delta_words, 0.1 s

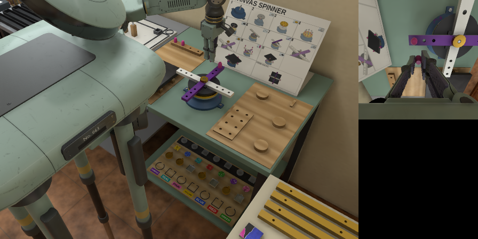R 118 704 1056, 0 100 1, -62 1 -79, 14. Base. Camera 836, -1 71 70, 100 1 0

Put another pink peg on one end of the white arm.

R right 17 up 7 near 50 tipaway 0 close 6 B500500500
